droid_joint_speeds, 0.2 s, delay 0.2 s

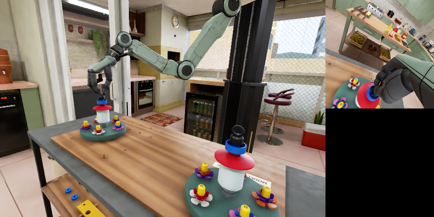R joints 2 29 89 11 -83 -16, 741 39 217, 0 1 -100, 96 29 0, 0, tips 20 49 146, 30 66 148, 8 64 148, -13 50 70. Torso joints 816. Base. Camera 725 826 345, -33 -91 -26, -94 33 3

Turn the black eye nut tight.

[-0.15, -0.03, 0.05, -0.51, 0.00, 0.78, 1.00, -0.001, 0.003, 0.000, 0.003, -0.008, -0.004, 0.000, 0.000, 0.000, 0.000, 0.005, -0.002, 0.000, 0.000, 0.000, 0.00]
